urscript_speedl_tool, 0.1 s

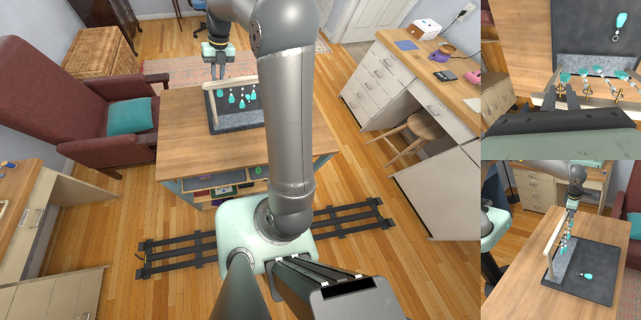R -91 428 579, -13 98 -14, 94 17 30, 19. Camera 688, 0 89 45, 100 0 0

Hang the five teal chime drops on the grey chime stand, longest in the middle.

speedl(in_tool([0.000, 0.000, 0.000, 0.00, 0.00, 0.00]), a=5)
rq_move(178)
